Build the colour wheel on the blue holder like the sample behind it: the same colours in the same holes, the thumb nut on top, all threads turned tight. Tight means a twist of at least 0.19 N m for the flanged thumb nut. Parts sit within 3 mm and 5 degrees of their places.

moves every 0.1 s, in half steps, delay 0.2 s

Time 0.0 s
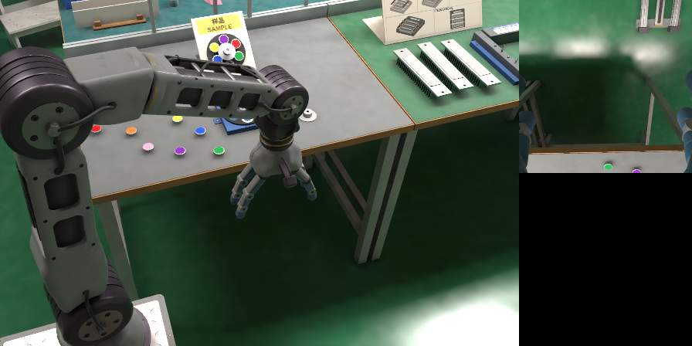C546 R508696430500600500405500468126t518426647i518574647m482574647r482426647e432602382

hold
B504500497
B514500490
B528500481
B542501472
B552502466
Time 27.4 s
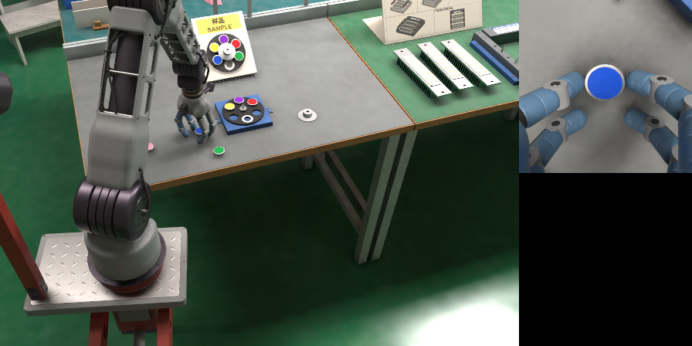C546 R455764553500600500584500446032t518476646i518524646m482524646r482475646e442626498

R500488500t500504499i500494499m500495499r500505499
R503474501500498500500t500508498i500489497m500490497r500510497
R516458507500494500500t500510497i500486496m500487496r500513496
R533450515500486500500t500509497i500488496m500492497r500508497
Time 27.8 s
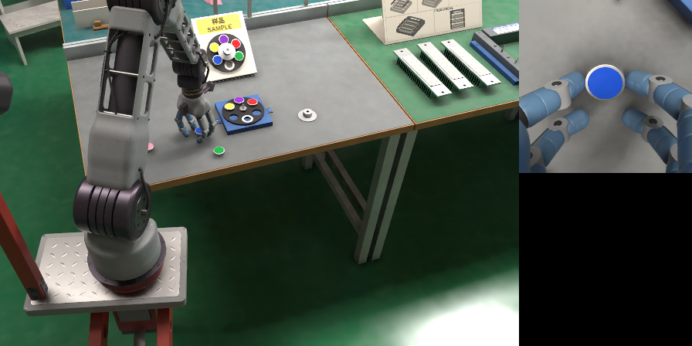C546 R455763553500600500584500446030t518477646i518523646m482522646r482477646e442625497

R552458526498478501500t500508498i500489497m500497500r500503500
R568474533498470501500t500505499i500492498m500503502r500497502
R576490535500466500500t500504499i500494498m500505502r500495502
R576498535501466497500t500503499i500495499m500506502r500494502
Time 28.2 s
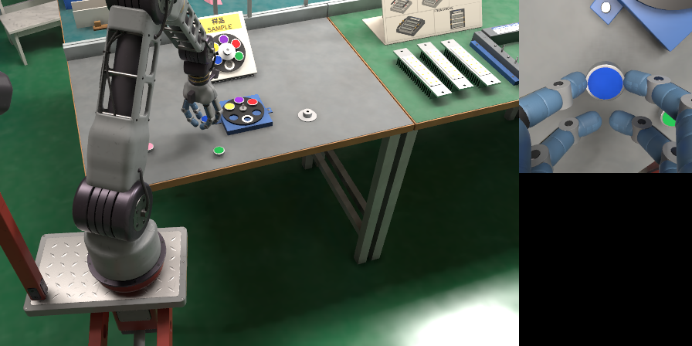C546 R462754556500600500589500454028t518478646i518522646m482511643r482489643e444623493

R564510531499472498500i500496499m500505501r500495501
R548516524500478500500t500502499i500497499m500504501r500496501
R528520515500486500500t500502500i500497500m500503501r500497501
R512518504r500497501
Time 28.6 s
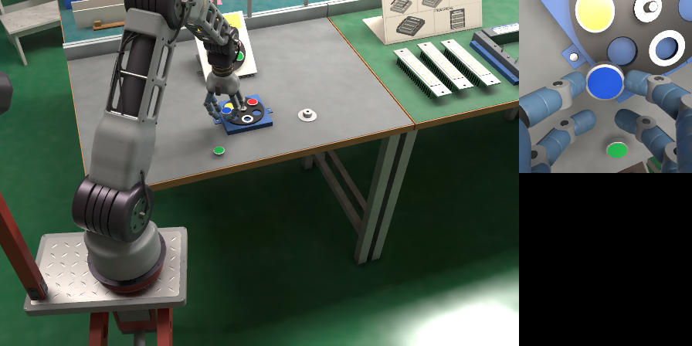C546 R477753563500600499597500477029t518478647i518523646m482516645r482483645e452628497

R503510501502498499500t500503499i500495499m500499500r500500501
Rt500503499i500496499m500499500
Rm500501500r500500499
Rt500502500i500497499r500499500
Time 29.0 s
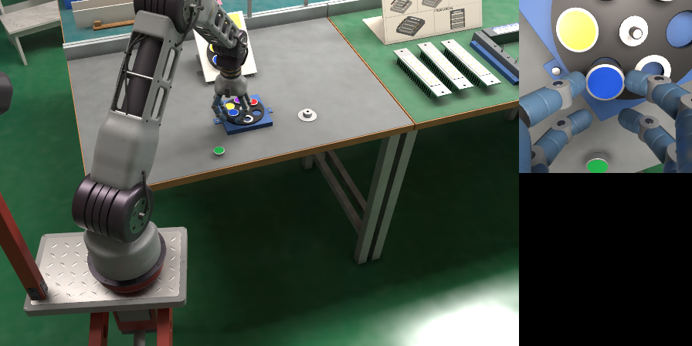C546 R481757565500600500599500483030t518477647i518523647m482519646r482480646e455631500

Ri500498499
R501502502m500501500
R504506502t500502499m500501500r500499500
R503510501r500499500
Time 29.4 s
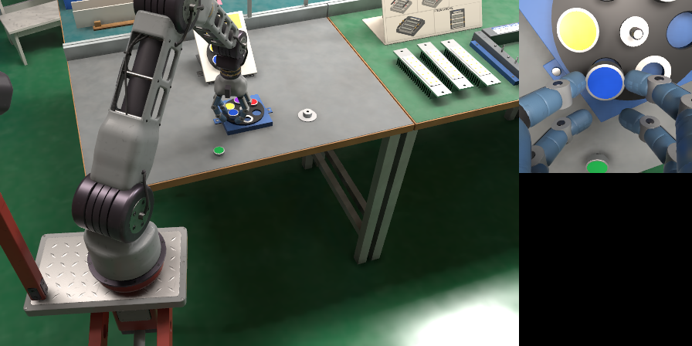C546 R481757565500600500599500483030t518477647i518523647m482519646r482480646e455631500

R500510500t500501500i500498500
R500508500i500499500
R500504500t500500501i500501500
R500502500t500499500
